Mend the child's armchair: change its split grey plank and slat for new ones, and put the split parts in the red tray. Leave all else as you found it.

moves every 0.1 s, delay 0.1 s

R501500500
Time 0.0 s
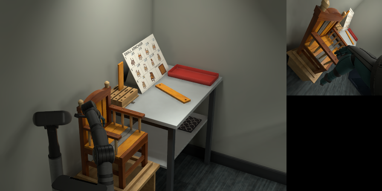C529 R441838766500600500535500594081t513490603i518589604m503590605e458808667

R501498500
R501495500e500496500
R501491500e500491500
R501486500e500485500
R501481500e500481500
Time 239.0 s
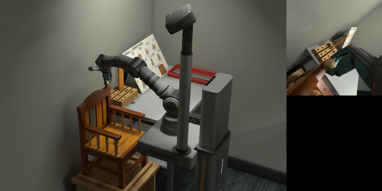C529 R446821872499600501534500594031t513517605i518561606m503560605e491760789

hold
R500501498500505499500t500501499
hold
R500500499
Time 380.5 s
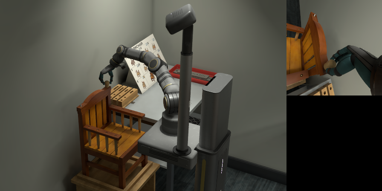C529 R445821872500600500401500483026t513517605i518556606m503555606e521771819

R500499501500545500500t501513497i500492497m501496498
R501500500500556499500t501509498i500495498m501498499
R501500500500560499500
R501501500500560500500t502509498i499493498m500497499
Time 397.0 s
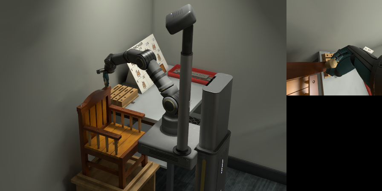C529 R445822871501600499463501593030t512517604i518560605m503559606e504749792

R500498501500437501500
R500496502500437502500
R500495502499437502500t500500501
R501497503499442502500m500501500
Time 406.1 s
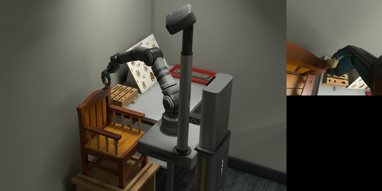C529 R445823871502600500432501573032t512517605i518561606m503561606e513748799

R500496502499437502500
R501496503499441502500
R501498503498447502500t501501500
R502500502499458501500
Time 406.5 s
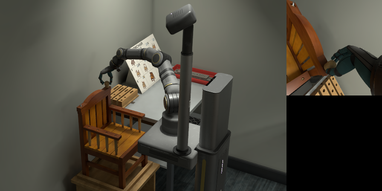C529 R445822872501600501400501507032t512516605i518561606m503561606e525760815

R502501500498474501500
R502501499499489500500
hold
hold
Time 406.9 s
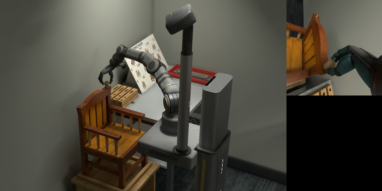C529 R445822872500600500403500477031t513517605i518561606m503560606e518774819

hold
Ri500499500m501500500
Rt500504500i500497500m501497500
R500500501500501500500t500506500i500494500m501494500
R501500501500502500500t500506500i500494500
R501500501500504500500t500501500i500494500m500494500
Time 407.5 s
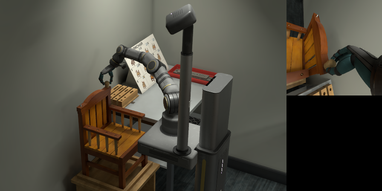C529 R445822872500600500403500477026t513519605i518558606m504557606e518774819

R501500500500505500500t500505499i500497499m500499499
R501500500500508500500t501509497i500495498m500498498
R501500501500513500500t501515496i499493497m500497498
R500499500500528500500i499491497m500495498e521469493
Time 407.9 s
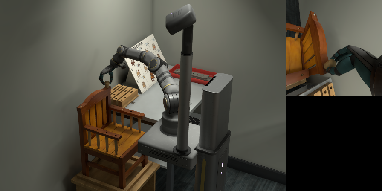C529 R446822872500600500401500484024t512521605i518557606m504557605e520771819

R499499500500543500500i499491498
R500500500500555500500
R500501500500559500500t502513497m500496499
R500501500500560500500
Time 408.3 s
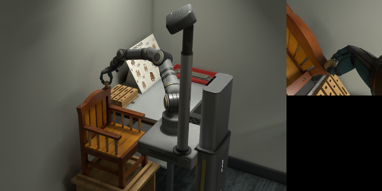C529 R445822872501600500407501536023t512521605i518557605m503556605e526758814

R500500500500560500500
R501500500500561500500
R500499501501561500500
R500499501501561499500
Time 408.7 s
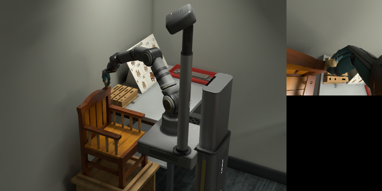C529 R446822872499600498455501589023t513521604i518557606m503556605e512747798

R500499501501561498500
R500499501501560498500
R500499501501558499500
R500499500501542499500
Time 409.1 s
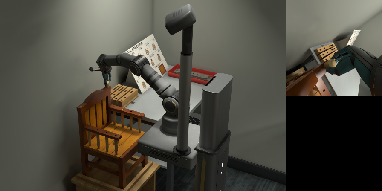C529 R446822872499600499527501596023t513520605i518556605m503555605e496756790

hold
R500499499500507500500
R500499499500501500500
hold
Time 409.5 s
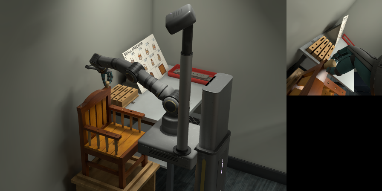C529 R445822872499600500553500585023t512520605i518556606m503556605e490768794

R500499500t502512497i499493498m500497499
R500499500500498500500t501505499i500497499m500499499
R501499500500495500500t500499500i500501500m500501500
R501499501500479500500t500499500
R501499501500460500500t500498500i500501500m500502500
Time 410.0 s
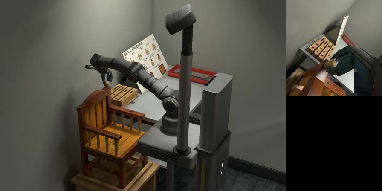C529 R445822872500600500551500586025t512520605i518558606m503557605e491767793

R501499499500444500500t500498500i500502500m500503500
R501500499500438500500t500498500i500503500m500503500
R500501499499436500500t500498500
R500501500499436500500t500499500m500502500
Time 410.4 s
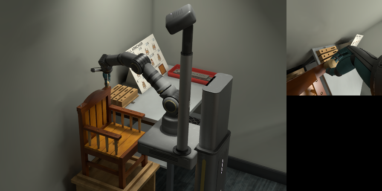C529 R446822872500600500496500600030t513517605i518560606m503559605e499752790

R500500500500436501500t500501500m500501500
R500498500500437502500
R499497501500437502500e552529553
R499496502499437502500
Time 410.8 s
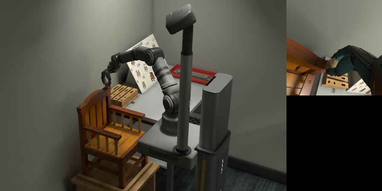C529 R446823871502600500427502569032t513517605i518561606m503561605e517749802

R501496503499440502500
R501497502499446502500
R501499501499454502500
R501500500499470501500
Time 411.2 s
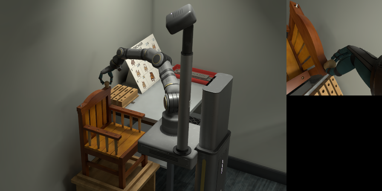C529 R445822872501600501400501503031t513517605i518561606m503561605e524765817

hold
hold
hold
R500500500
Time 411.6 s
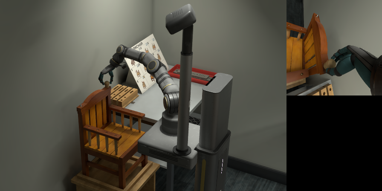C529 R446822872500600500403500477031t513517605i518561606m503561605e518774819

hold
hold
R500500500
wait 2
R500500500500501500500t500505500i500496500m500496500
R500500500500502500500t500506500i500494500m500495500
R500500500500503500500t500506500i500494500m500495500
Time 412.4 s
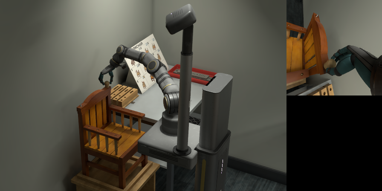C529 R445822872500600500403500478028t513519605i518559606m503559605e518774819

R500500500500505500500t500501500i500499500m500495500
R500500500500508500500t500504499i500497499m500499500
R500500500500514500500t501509498i499494498m500498499
R500500500500529500500t501513497i499491498m501497499
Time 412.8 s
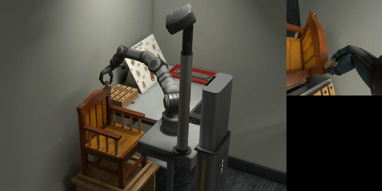C529 R445822872500600500401500485025t512520605i518558606m503556606e520772819

R500500500500545500500t502511498i499493499m501498499
R500501499500556500500
R500501499500560500500t502512497i500493498m500498499
R500501499500560500500t502512497i500492498m500497499
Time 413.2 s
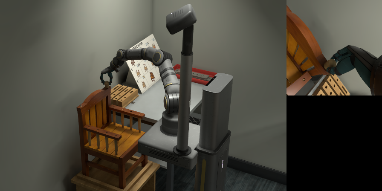C529 R445822872501600500407501537024t512521605i518557606m504556605e525758814

R500501500500560500500t503513496i499491497m500496498
R500500500500560500500
R500500500501561499500
R500499501501561499500t503512497
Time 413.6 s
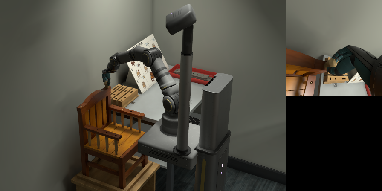C529 R446822872499600498456501590023t512522604i518558605m503556605e511747798

R499499501501561498500
R499499501501560499500
R499499501501557499500
R499499500501540499500
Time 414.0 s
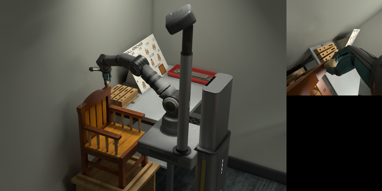C529 R446822872499600499529501596023t513520605i517556605m503555604e495756790

hold
R500499499500506499500
hold
hold
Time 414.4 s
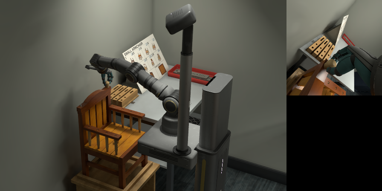C529 R446822872499600500553500585023t512520604i517556605m503556605e490768794

R500499500500497500500t502512498i500493499m500498500
R500499500500492500500t501504500i500497500m500499500
R500499500500475500500t500499500i500501500m500501500
R500500500500456500500t500499500
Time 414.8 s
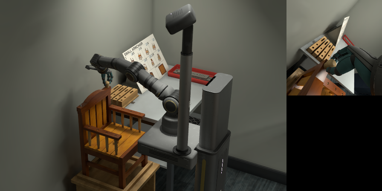C529 R446822872500600500548500588025t513520605i518557606m503556605e490767793

R500500500500442500500t499498499i500502499m500502499
R501500499500437500500i500502500m500502500
R501500499499436500500t499498500i500502500m500502500
R500500499499436500500t500499500e555484536
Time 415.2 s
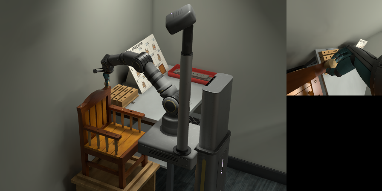C529 R445823872501600500482501598029t512518604i518559605m503558605e499752790

R500500500500437501500
R499498501500437502500
R500497501500437502500
R500496502499437502500
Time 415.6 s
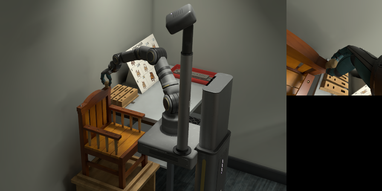C529 R445823871502600500419501558031t512517604i517561605m503560605e518749804

R501496503499441502500
R501497503499447502500t500501500m500501500
R502500502499457501500
R502501500499474501500
